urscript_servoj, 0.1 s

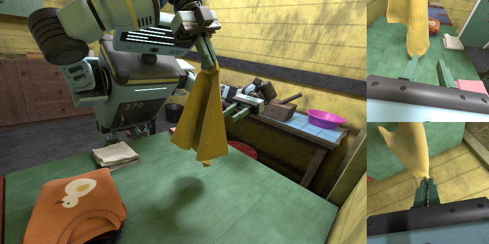R joints 157 24 -76 83 87 -95 -111, 594 -93 1165, 60 11 -79, 7 98 19, 4. L joints 110 44 -58 90 132 -68 -59, 560 102 979, -8 -92 -38, -99 12 -6, 40. Torso joints 270. Base. Camera 888 -439 1203, -66 63 -41, 65 75 12
servoj([2.7336, 0.4117, -1.3317, 1.4513, 1.5105, -1.6565, -1.9439]) # right
rq_move(246) # right
servoj([1.9273, 0.7599, -1.0203, 1.5698, 2.3106, -1.1841, -1.0250]) # left
rq_move(162) # left
set_torso([0.270])
set_base([0.000, 0.000, 0.0000])

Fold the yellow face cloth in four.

servoj([2.7384, 0.4274, -1.3467, 1.5242, 1.4427, -1.6252, -1.9826]) # right
servoj([1.9197, 0.7575, -1.0149, 1.5731, 2.3110, -1.1745, -1.0328]) # left
